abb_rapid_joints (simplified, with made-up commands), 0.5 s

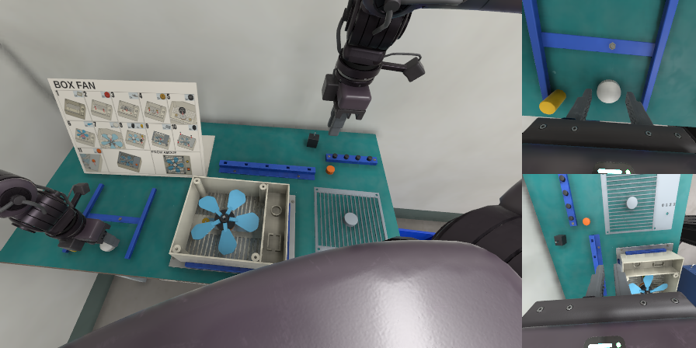R joints 148 59 -133 121 -84 27 78, 399 -284 294, 0 1 -100, -91 41 0, 15. L joints 94 64 -122 104 -62 -5 -76, 420 335 33, 0 0 -100, -41 -91 0, 55. Torso joints 752. Base. Camera 120 -22 649, 51 -17 -85, -32 -95 0
T_ROB_R: MoveAbsJ [147.7,58.6,-133.2,121.4,-83.6,27.4,77.5], v10, fine, tool0;
T_ROB_R: g_MoveTo 14.7;
T_ROB_L: MoveAbsJ [93.8,64.1,-121.7,103.6,-62.1,-4.7,-76.0], v10, fine, tool0;
T_ROB_L: g_MoveTo 54.8;
Set_torso [752.4];
Set_base [0.0,0.0,0.0];

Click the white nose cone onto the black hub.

T_ROB_R: MoveAbsJ [147.6,58.7,-133.2,121.4,-83.6,27.3,77.6], v10, fine, tool0;
T_ROB_L: MoveAbsJ [91.0,63.1,-121.4,102.0,-59.9,-5.6,-76.7], v40, fine, tool0;
Set_base [0.0,-0.1,0.0];
